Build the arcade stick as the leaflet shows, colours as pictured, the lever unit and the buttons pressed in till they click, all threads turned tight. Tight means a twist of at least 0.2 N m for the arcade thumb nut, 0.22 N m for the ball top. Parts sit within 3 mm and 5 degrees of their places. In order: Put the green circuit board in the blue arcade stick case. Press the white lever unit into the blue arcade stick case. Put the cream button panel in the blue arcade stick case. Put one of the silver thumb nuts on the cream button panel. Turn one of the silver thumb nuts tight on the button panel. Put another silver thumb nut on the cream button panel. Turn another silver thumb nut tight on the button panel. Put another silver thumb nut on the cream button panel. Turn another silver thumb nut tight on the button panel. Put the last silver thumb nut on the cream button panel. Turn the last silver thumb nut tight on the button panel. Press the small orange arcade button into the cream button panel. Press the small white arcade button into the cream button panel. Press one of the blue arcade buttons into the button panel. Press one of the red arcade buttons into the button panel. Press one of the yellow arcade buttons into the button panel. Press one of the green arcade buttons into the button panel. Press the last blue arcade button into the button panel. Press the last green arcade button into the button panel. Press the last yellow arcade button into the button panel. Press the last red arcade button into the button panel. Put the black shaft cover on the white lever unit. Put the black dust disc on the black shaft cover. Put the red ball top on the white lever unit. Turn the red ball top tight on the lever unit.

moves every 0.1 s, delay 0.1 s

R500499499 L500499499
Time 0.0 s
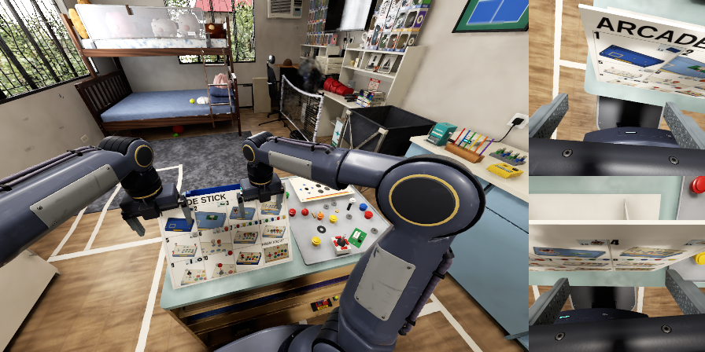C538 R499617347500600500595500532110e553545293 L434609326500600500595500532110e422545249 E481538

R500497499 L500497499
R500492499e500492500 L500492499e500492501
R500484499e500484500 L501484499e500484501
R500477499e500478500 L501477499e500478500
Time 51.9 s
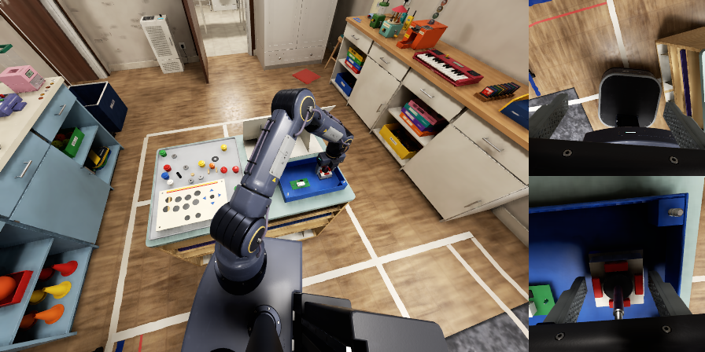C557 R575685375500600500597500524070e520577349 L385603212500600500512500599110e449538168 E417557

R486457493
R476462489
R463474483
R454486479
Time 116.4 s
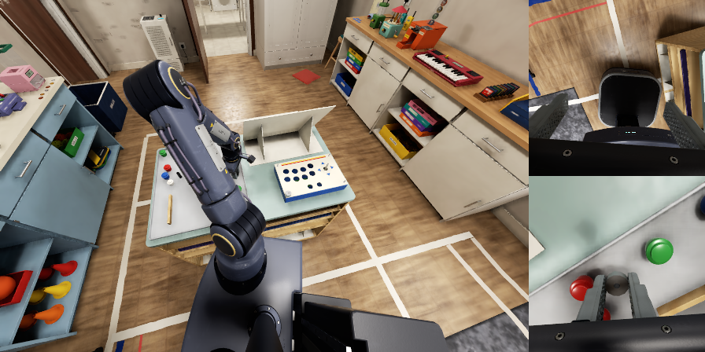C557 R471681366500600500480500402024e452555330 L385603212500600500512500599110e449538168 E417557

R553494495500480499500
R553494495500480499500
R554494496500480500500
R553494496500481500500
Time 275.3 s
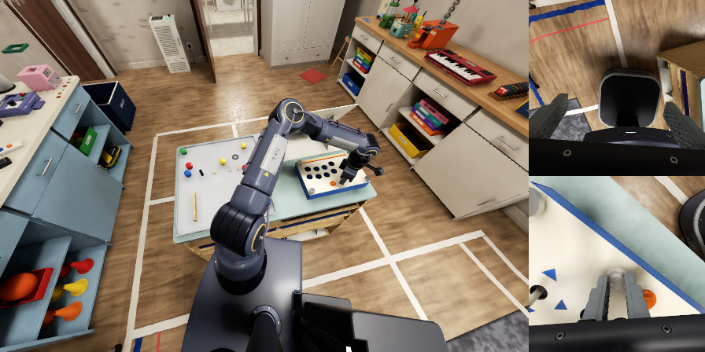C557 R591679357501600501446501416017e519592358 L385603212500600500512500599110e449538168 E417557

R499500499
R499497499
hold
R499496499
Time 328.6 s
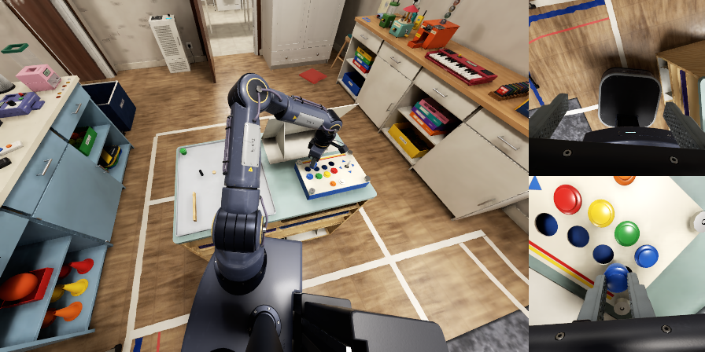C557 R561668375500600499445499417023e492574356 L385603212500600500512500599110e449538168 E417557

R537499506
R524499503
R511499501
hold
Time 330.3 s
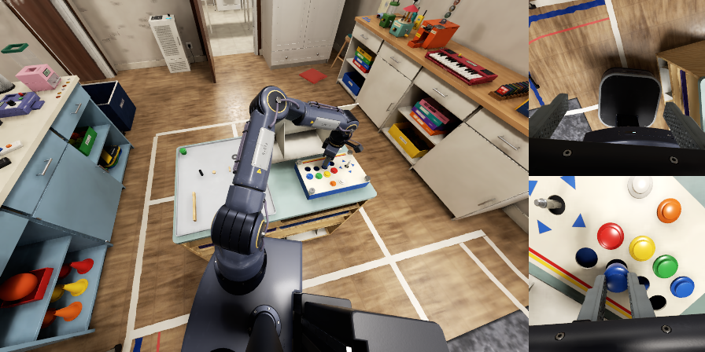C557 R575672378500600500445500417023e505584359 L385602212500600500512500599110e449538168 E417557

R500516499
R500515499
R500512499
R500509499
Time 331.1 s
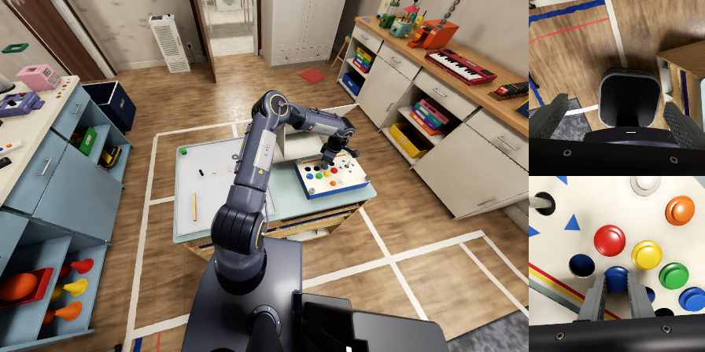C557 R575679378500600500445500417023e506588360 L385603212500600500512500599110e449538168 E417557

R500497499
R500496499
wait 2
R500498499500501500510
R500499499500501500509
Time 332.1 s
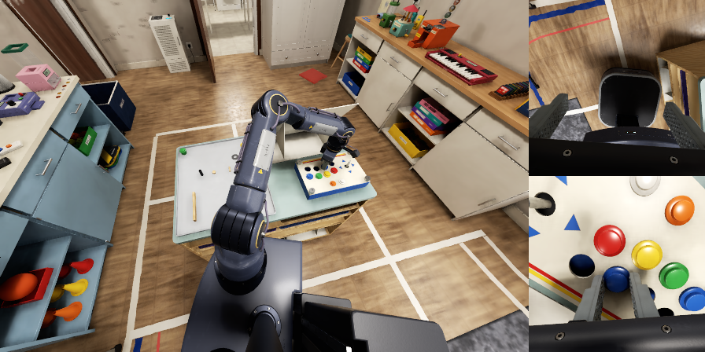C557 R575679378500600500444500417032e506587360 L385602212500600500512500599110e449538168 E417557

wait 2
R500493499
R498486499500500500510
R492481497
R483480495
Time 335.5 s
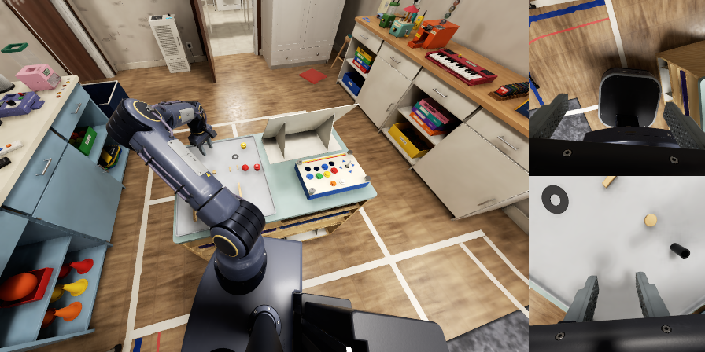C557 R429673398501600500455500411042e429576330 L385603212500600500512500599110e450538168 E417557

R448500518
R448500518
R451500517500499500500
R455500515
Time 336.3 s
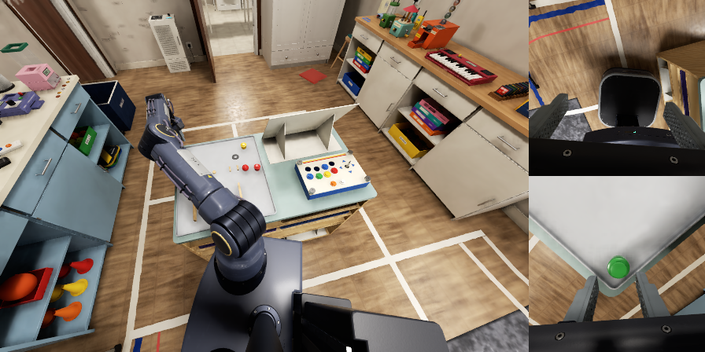C557 R393675411501600499457500410042e426602342 L385603212500600500512500599110e450538168 E417557

hold
hold
hold
hold
hold
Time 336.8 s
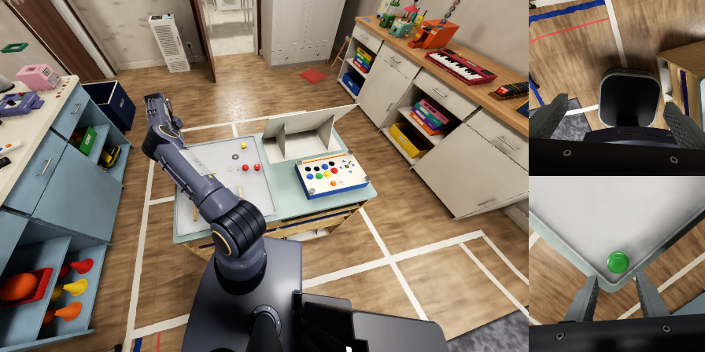C557 R392675411500600500457500410042e427603342 L385603212500600500512500599110e450538168 E417557

R502498499
hold
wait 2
R501504498
R502511497
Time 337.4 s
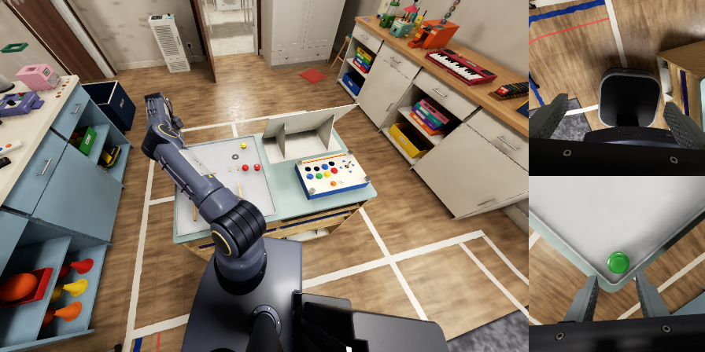C557 R392674411500600500457500410042e427602342 L385603212500600500512500599110e450538168 E417557

R502519496
R501523497
R501521498
R501516499501500500460
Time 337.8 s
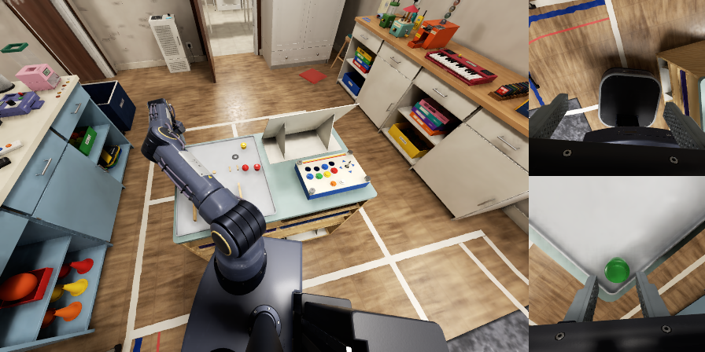C557 R392682410500600500457500410042e426605342 L385603212500600500512500599110e450538168 E417557

R501508499501500500460
R501503498500499500460
hold
R501499499500500500470
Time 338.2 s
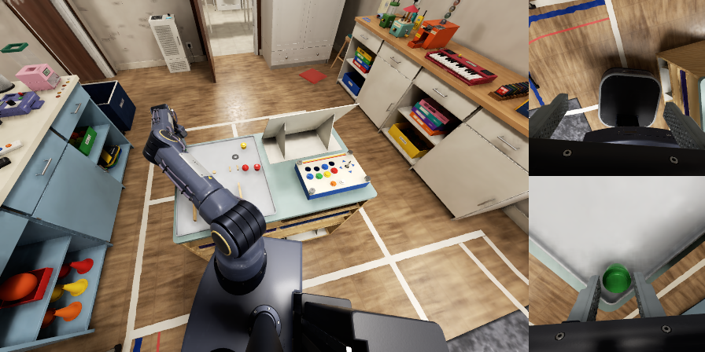C557 R392686410500600500458500409030e425607342 L385603212500600500512500599110e450538168 E417557

hold
hold
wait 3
R501492499
R503485499
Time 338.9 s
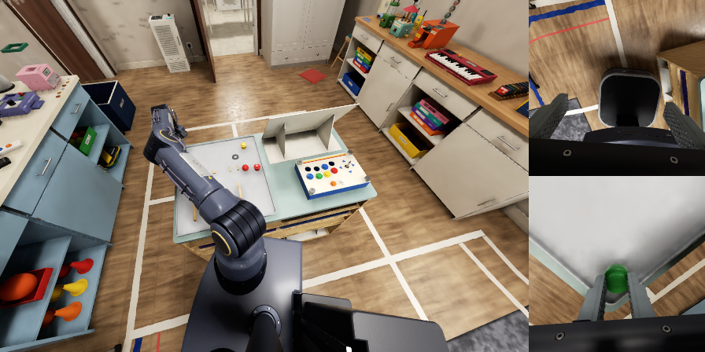C557 R392686410500600500458500409023e425607342 L385603212500600500512500599110e450538168 E417557

R511480496e495482491
R522481492
R537485488
R548491485
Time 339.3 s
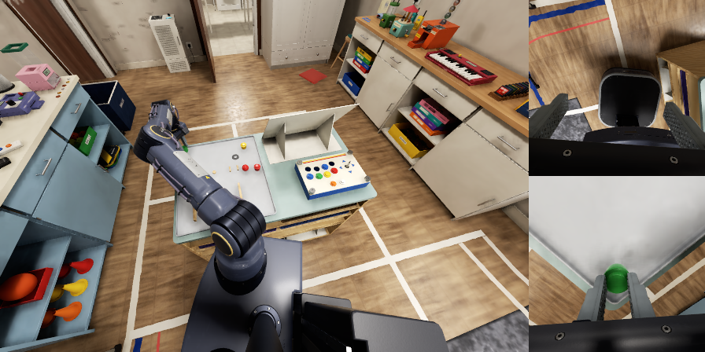C557 R398680408500600500458500409023e424600338 L385603212500600500512500599110e450538168 E417557

R554494483
R555494482
R556494482
R555494482e512473494
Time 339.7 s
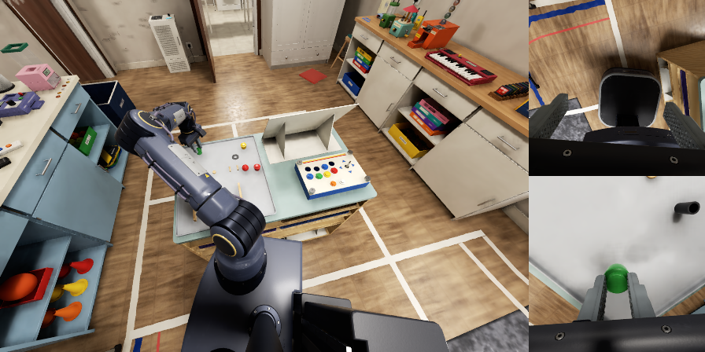C557 R420677402500600500458500409023e426584333 L385603212500600500512500599110e450538168 E417557

R554494483e514476496
R555494483e517477499
R556494483e519478501
R556493483e521479502
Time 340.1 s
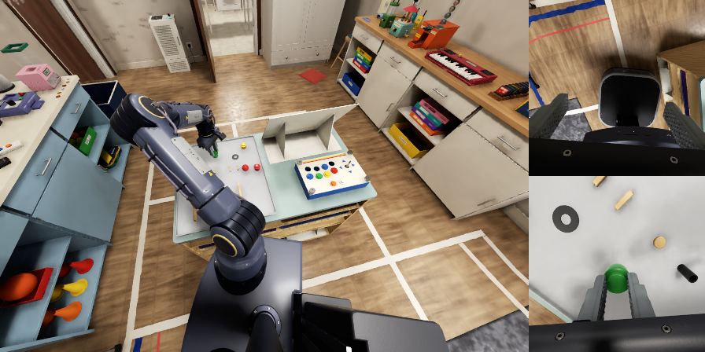C557 R442675395500600500458500409023e432573331 L385603212500600500512500599110e450538168 E417557

R555494482e523481503
R554494483e524483504
R554494483e524485505
R556494483
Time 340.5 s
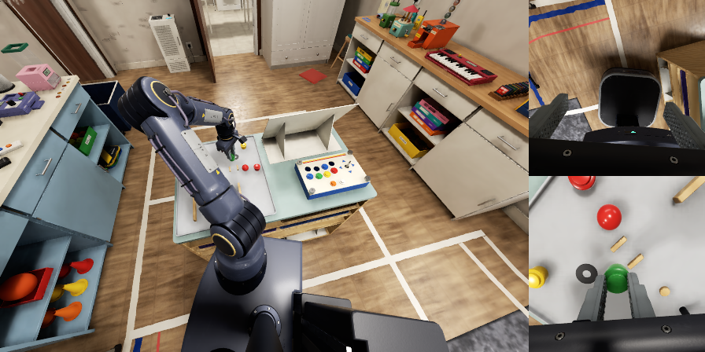C557 R465673388500600500458500409023e442564332 L385603212500600500512500599110e450538168 E417557

R554494483
R555494482
R555494483
R554494483
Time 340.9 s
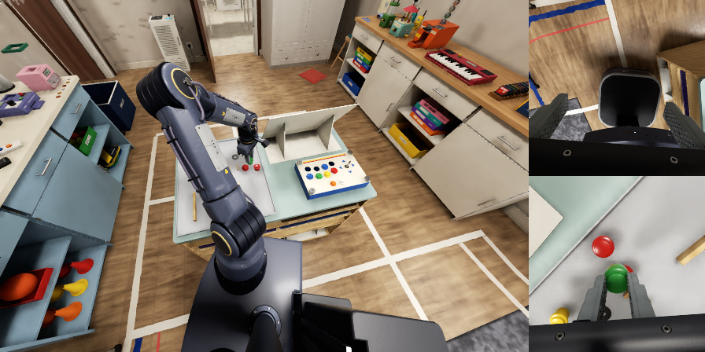C557 R487671381500600500458500409023e453559335 L385603212500600500512500599110e449538168 E417557

R554494483
R554495483
R556495485
R556494487
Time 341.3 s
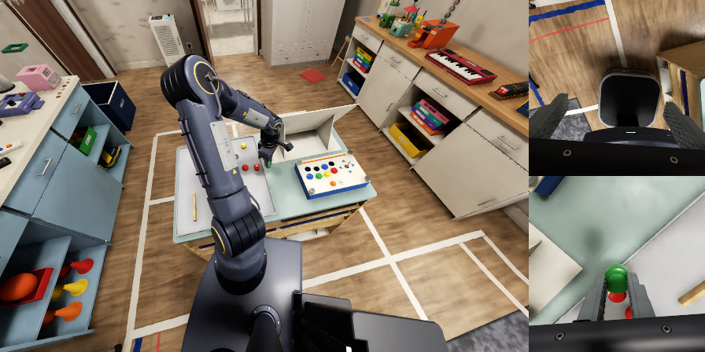C557 R510669375500600500458500409023e465556338 L385603212500600500512500599110e449538168 E417557

R556494491
R556494494
R558494497
R556494501
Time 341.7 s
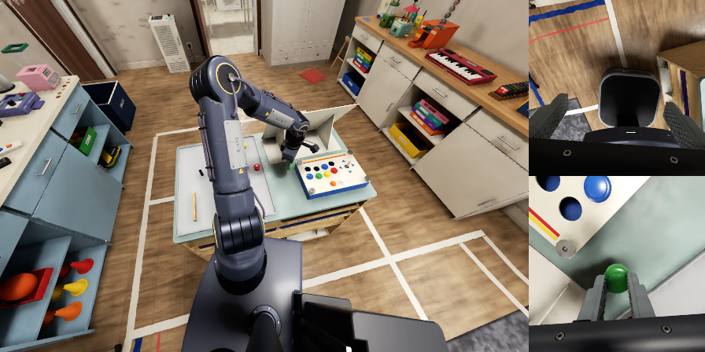C557 R533667371500600500458500409023e476559344 L385603212500600500512500599110e449538168 E417557

R557494505
R557494509e531527521
R554495512
R554495514
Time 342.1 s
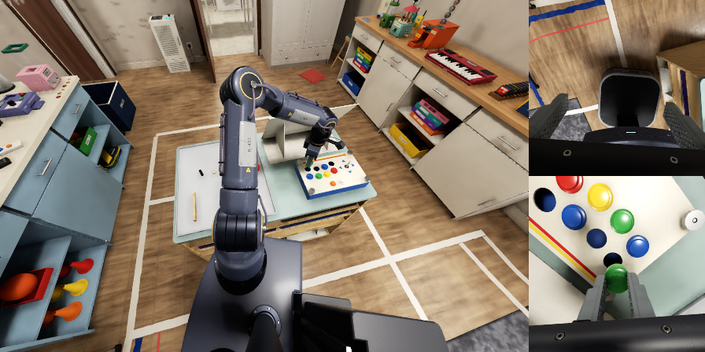C557 R556665374500600499458499409023e488569353 L385603212500600500512500599110e449538168 E417557

R554494515
R553495514
R544501512
R533507509
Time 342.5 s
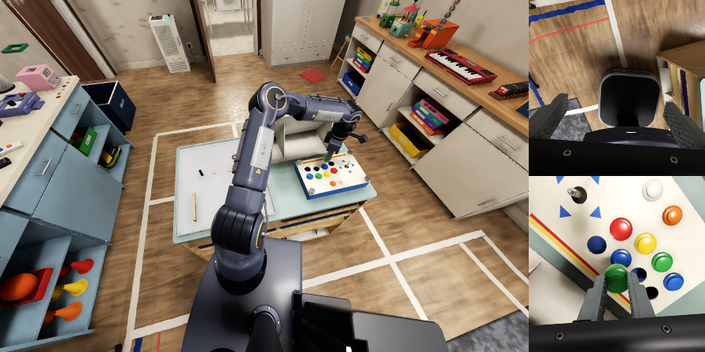C557 R578663380500600499458499409023e504580357 L385603212500600500512500599110e449538168 E417557

R518512506
R508513502
R502509500
hold
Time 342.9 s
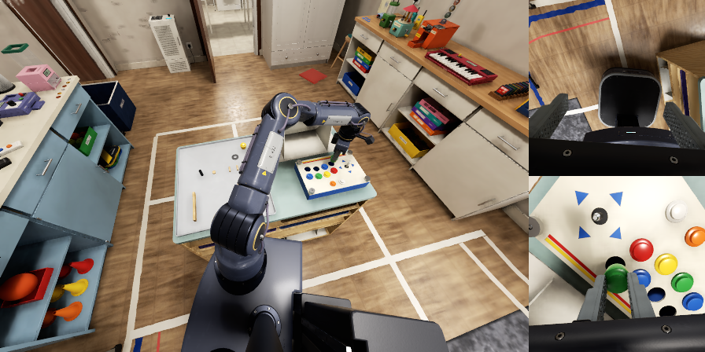C557 R584668383500600500458500409023e513588358 L385603212500600500512500599110e449538168 E417557

hold
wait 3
R499500500
hold
hold
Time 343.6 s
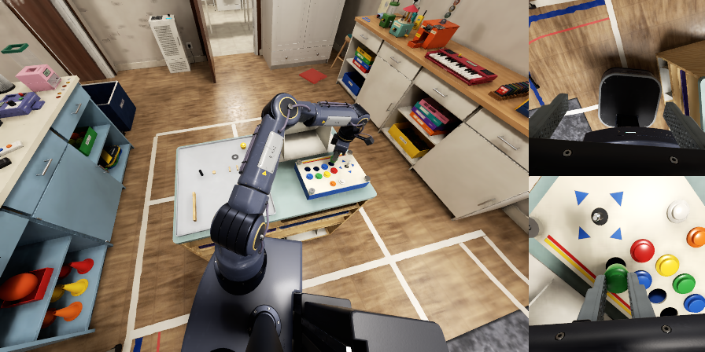C557 R584669383500600500458500409023e513588358 L385603212500600500512500599110e449538168 E417557

hold
R500505499
R500511500
R500515500
R500515500
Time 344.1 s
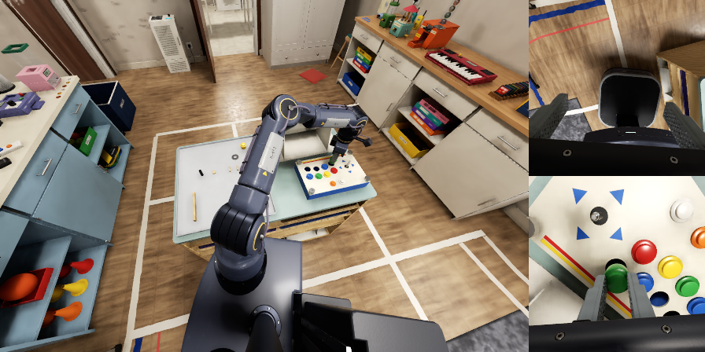C557 R584672383500600500458500409023e514590358 L385603212500600500512500599110e449538168 E417557

R500516500
R500516499
R500515499
R500511499
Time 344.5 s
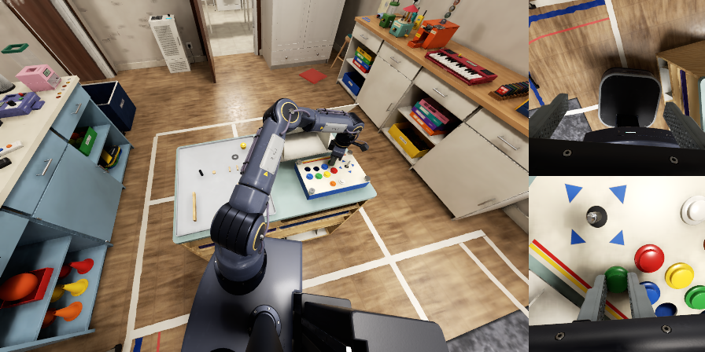C557 R584679383500600500458500409023e514593359 L385603212500600500512500599110e449538168 E417557

R499508499
R499508499
R499506499
R499503499
R499500499
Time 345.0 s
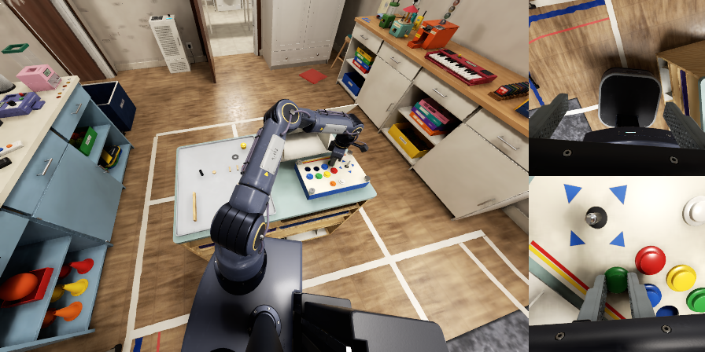C557 R585679384500600500458500409023e515594360 L385603212500600500512500599110e449538168 E417557

R499497499
hold
R499496499
Re499502501
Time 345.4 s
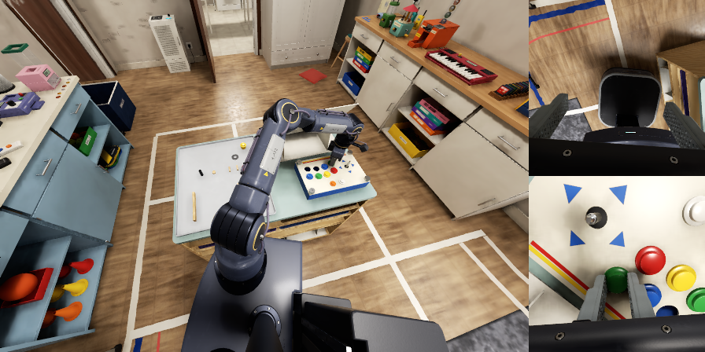C557 R584679383500600500458500409023e515593359 L385603212500600500512500599110e449538168 E417557

hold
hold
R499497499500500500510
R499498499500500500509
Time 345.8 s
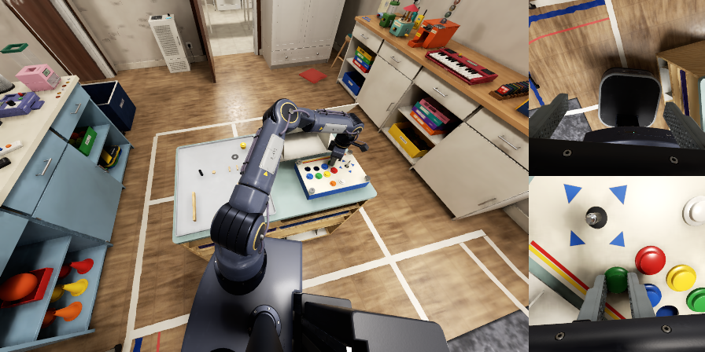C557 R584679383500600500458500409023e514594359 L385602212500600500512500599110e449538168 E417557

hold
hold
R500500500
hold
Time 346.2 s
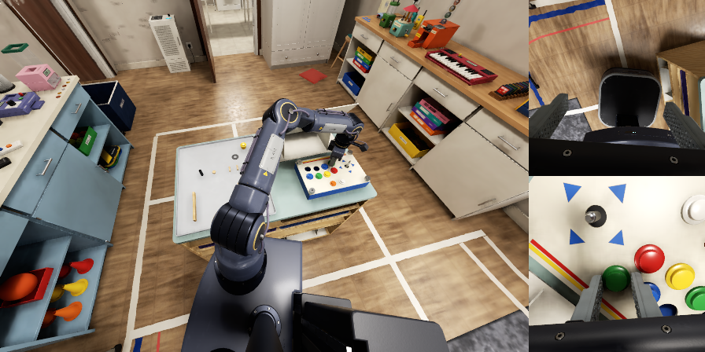C557 R584678383500600500458500409032e514594360 L385602212500600500512500599110e449538168 E417557

hold
hold
R500493499
R499486499500500500510
R493480497
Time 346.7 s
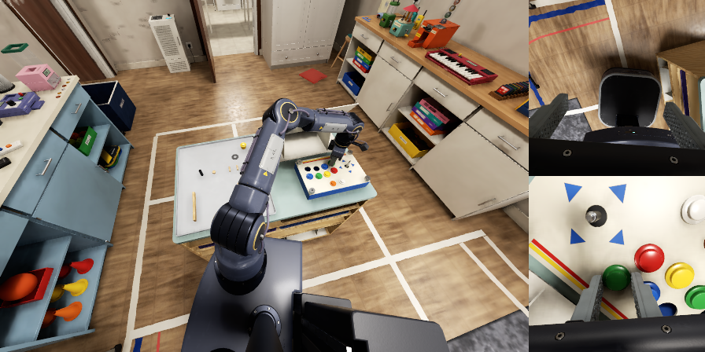C557 R584677383500600500458500409032e514593359 L385602212500600500512500599110e449538168 E417557

R484480495
R470486493
R458494490
R449498488
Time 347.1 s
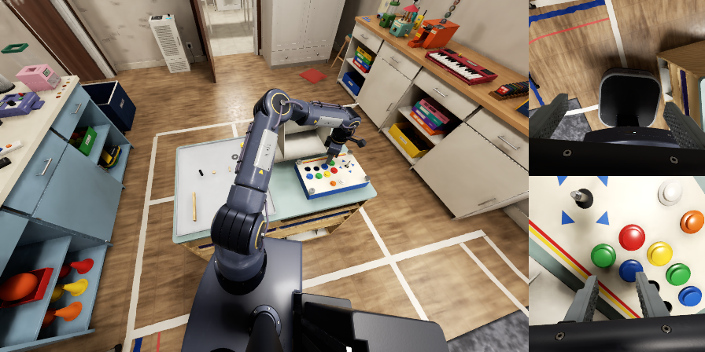C557 R575671381500600500458500409042e508586359 L385602212500600500512500599110e449538168 E417557

R447499487
R447500487e461475491
R446500487e462475488
R446499487e465476485
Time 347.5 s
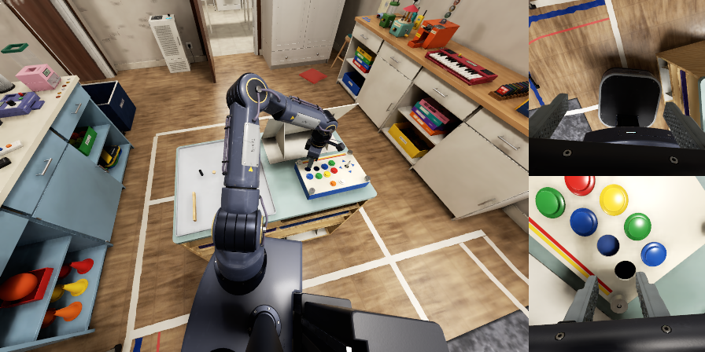C557 R554671376501600500458501409042e491574356 L385603212500600500512500599110e449538168 E417557

R446499487
R447499487
R446499487
R447499487
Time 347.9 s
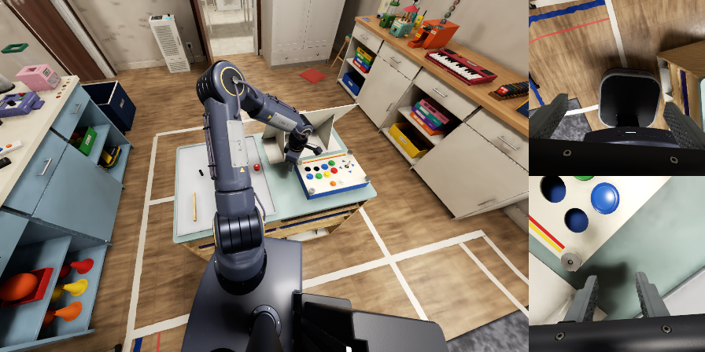C557 R531671371501600500458501409042e477563348 L385603212500600500512500599110e449538168 E417557

R446500487
R447500489
R447500492
R446500500500500501500
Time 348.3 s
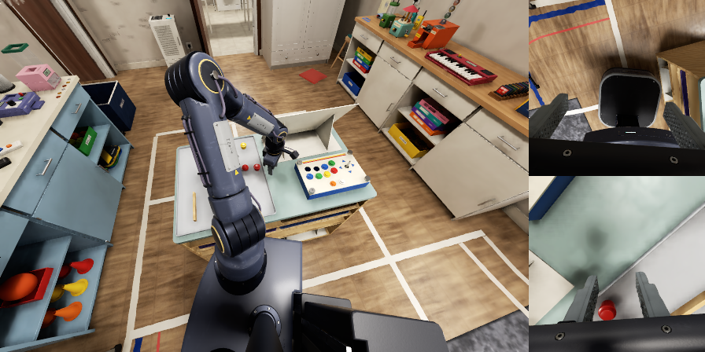C557 R509671367501600500458501409042e468554337 L385603212500600500512500599110e449538168 E417557

R448501509
R452501521
R458501530
R467502540
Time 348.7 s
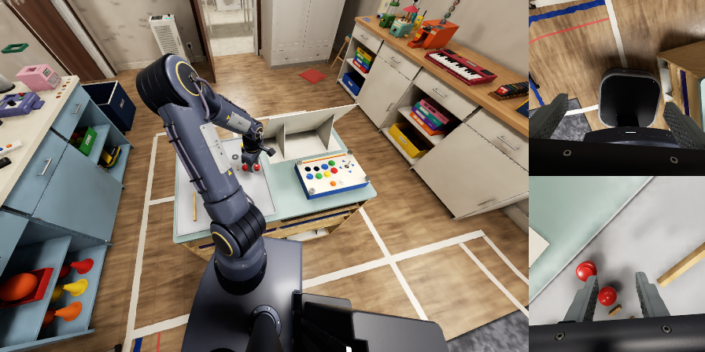C557 R488671373501600500458500409042e458553331 L385603212500600500512500599110e449538168 E417557

R475503547
R483503552e483531522
R488502553
R491502553
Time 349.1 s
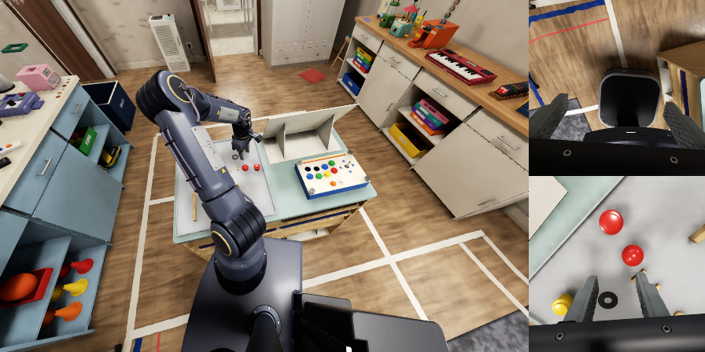C557 R478673392501600500458500409042e449564337 L385603212500600500512500599110e449538168 E417557

R492502554
R493502551
R494501546
R496500532
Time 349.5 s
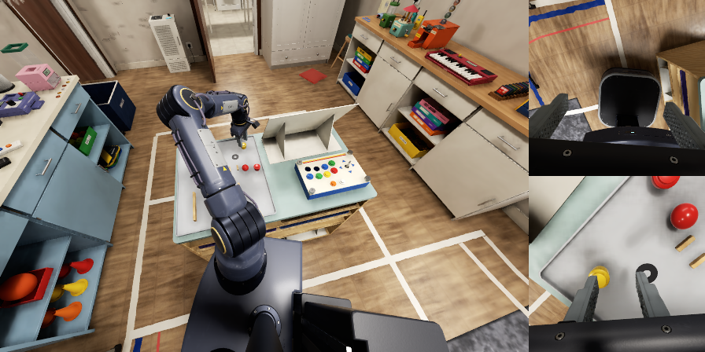C557 R474674414500600499458500409042e448578348 L385603212500600500512500599110e449538168 E417557

R498500520
R499499509
R500499503
hold
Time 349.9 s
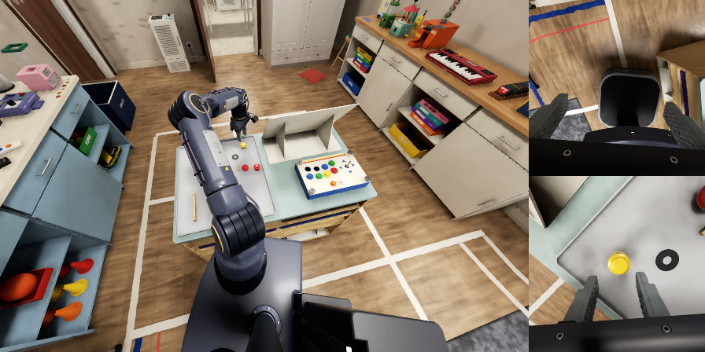C557 R473674422500600500458500409042e451585353 L385603212500600500512500599110e449538168 E417557

R501499499
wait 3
R502498499
hold
hold
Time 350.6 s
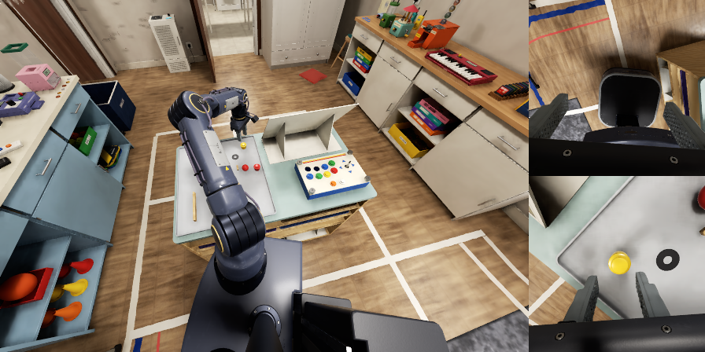C557 R473674422500600500458500409042e451584353 L385603212500600500512500599110e449538168 E417557

hold
R500505498
R500511497
R500520496
R500524497
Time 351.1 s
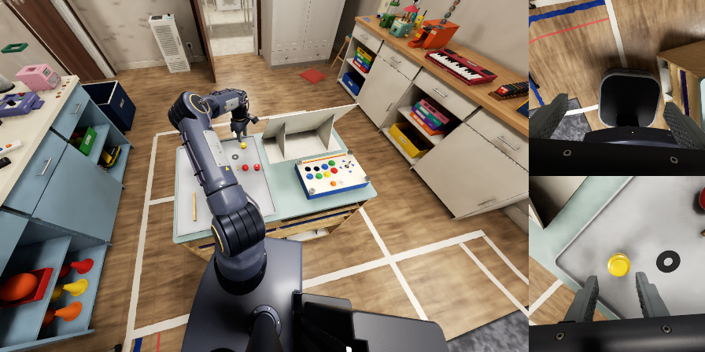C557 R473677421500600500458500409042e451585354 L385603212500600500512500599110e449538168 E417557

R501522498
R501516498500500500460
R501508499500500500460
R500502499500500500460
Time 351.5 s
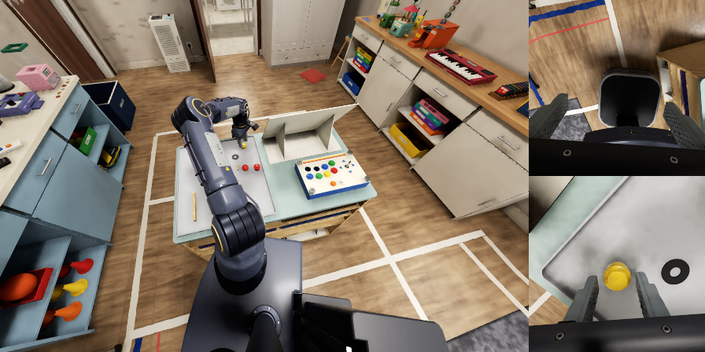C557 R473686420500600500458500409042e450590355 L385603212500600500512500599110e449538168 E417557

R500500499501500500463
hold
R501499499
hold
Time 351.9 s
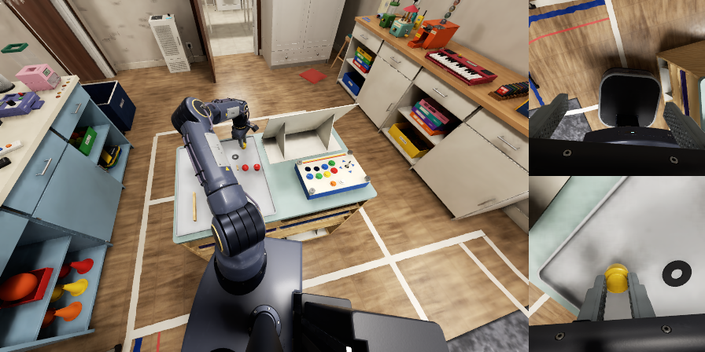C557 R473686421500600500458501409023e450590355 L385603212500600500512500599110e449538168 E417557

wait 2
R501493499
R501486497
R501480489e495484491
R502478478e492477485
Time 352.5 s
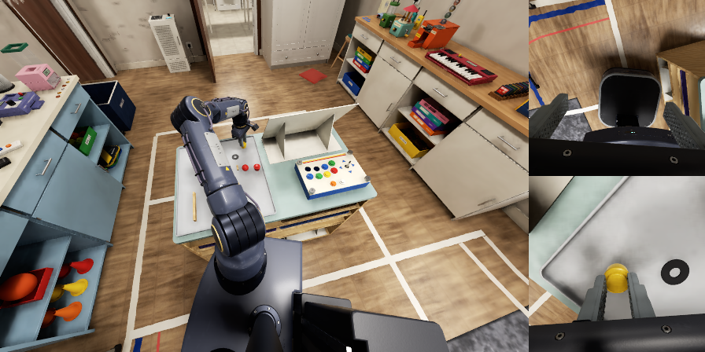C557 R473684420500600500458500409023e450588354 L385603212500600500512500599110e449538168 E417557

R502481464
R503485453
R507486448
R512486447
